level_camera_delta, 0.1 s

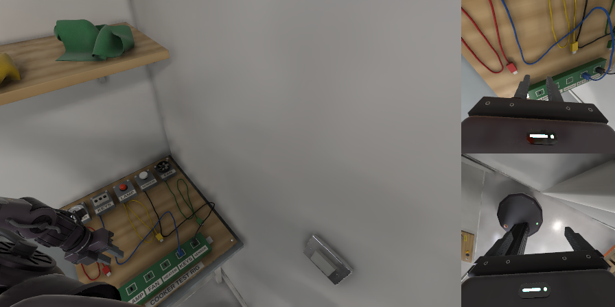R 247 691 -60, 0 100 0, 92 0 -39, 110. L -358 713 251, 32 95 2, 90 -31 30, 34. Base. Head 23 46. Camera 796, 0 71 70, 100 0 0

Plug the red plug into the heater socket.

R500500500500500500500 L474505495476482501500 B500500500
